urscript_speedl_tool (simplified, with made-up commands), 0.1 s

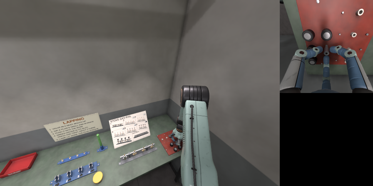R 319 768 501, 0 100 0, 15 0 99, 23, tips 0 -20 147, 17 10 146, -17 10 146. Base. Camera 800, 0 49 87, 100 0 0

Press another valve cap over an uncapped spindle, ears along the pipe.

speedl(in_tool([0.000, 0.000, 0.000, 0.00, 0.00, 0.00]), a=5)
rq_move(228)
set_thumb([0.000, 0.025, 0.000])
set_index([-0.021, -0.011, -0.001])
set_middle([0.022, -0.010, -0.001])
set_base([0.000, 0.000, 0.00])
